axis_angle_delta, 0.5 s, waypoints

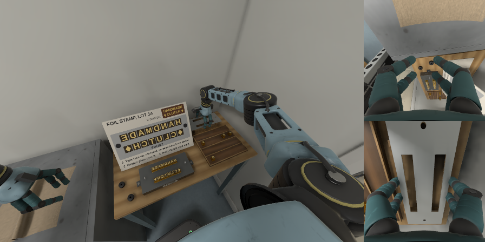R 566 -442 880, 0 0 -100, 99 -10 0, 89, tips 18 -53 131, 19 52 132, -19 52 132, -19 -53 132. L 422 263 1018, -8 -28 -96, 96 -27 0, 33, tips 19 25 131, 19 -24 131, -19 -24 131, -19 24 131. Base. Head -28 45. Camera 127 -40 1459, 62 -34 -71, -48 -88 0

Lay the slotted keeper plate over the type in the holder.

right position: -10.0 -0.1 4.4; rotation: 0.01 -0.16 0.99 0.5; gripper: 7.4; thumb: 0.0 2.2 0.1; index: 0.0 -3.5 -0.2; middle: 0.0 -3.5 -0.2; ring: 0.0 3.5 -0.1
left position: -0.1 0.1 0.0; rotation: 0.27 -0.42 -0.87 0.7; gripper: 3.3; thumb: 0.0 -0.1 0.0; index: 0.0 0.0 0.0; middle: 0.0 0.0 0.0; ring: 0.0 0.0 0.0
base: 0.0 0.0 0.0
